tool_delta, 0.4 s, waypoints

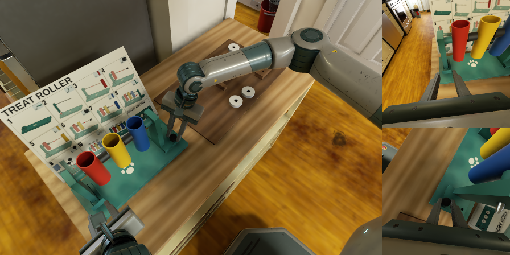R -61 703 417, -24 96 -15, -90 -16 41, 28. L -244 635 134, -53 67 51, 69 0 72, 40. Base. Camera 1623, 0 84 54, 100 0 0

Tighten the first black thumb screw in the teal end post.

R502502502500502570497 L500500500499500501500 B500500500
